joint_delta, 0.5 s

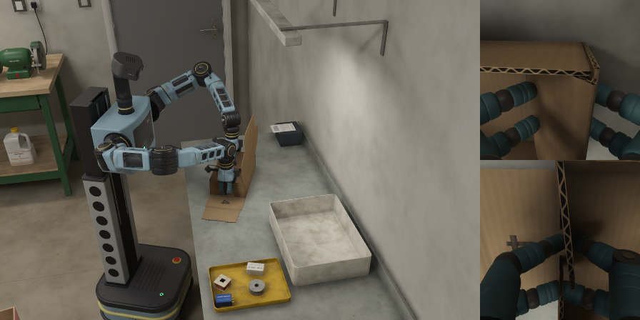R joints 105 23 -112 90 -77 74 152, 490 -72 20, 1 0 -100, -1 100 0, 0, tips 19 0 127, 19 14 130, -19 6 104, -19 -5 104. L joints 119 37 -127 105 -68 62 144, 463 140 30, 0 -10 -99, 1 99 -10, 37, tips 19 27 112, 19 -26 110, -19 -26 111, -19 27 112. Torso joints 634. Base. Camera 903 -1667 1222, -18 83 -53, 98 20 -2

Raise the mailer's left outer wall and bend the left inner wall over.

R490495497490502499494500t500508496i500489496m500482485r500519485 L498490499493498503503499t500499499i500492499m500499500r500499500 B500500500
